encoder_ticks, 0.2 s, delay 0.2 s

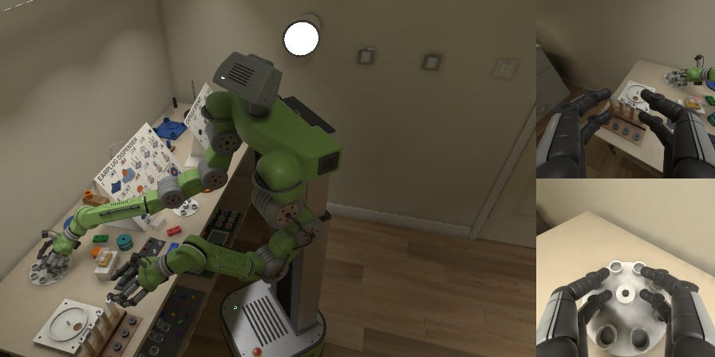R joints 9 20 40 31 22 -46 90, 799 -288 40, 79 -2 -62, -2 -100 0, 42, tips 18 -29 147, 18 29 147, -18 29 146, -18 -29 147. L joints 2 -33 65 106 47 -93 104, 550 135 263, 84 -29 -45, -32 -95 0, 40, tips 18 28 147, 18 -28 147, -18 -28 147, -18 28 147. Torso joints 652. Base. Camera 443 852 1150, -35 -68 -64, -89 46 -1
2154,2273,2506,2401,2295,1524,3067,42,18,-29,147,18,29,147,-18,29,146,-18,-29,147,2073,1667,2792,3259,2580,995,3226,40,18,28,147,18,-28,147,-18,-28,147,-18,28,147,652,0,0,2048

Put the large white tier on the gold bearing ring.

2154,2273,2506,2401,2295,1524,3067,13,18,-17,145,18,15,144,-18,16,144,-18,-15,144,2073,1667,2792,3259,2579,995,3226,40,18,28,147,18,-28,147,-18,-28,147,-18,28,147,652,0,0,2048
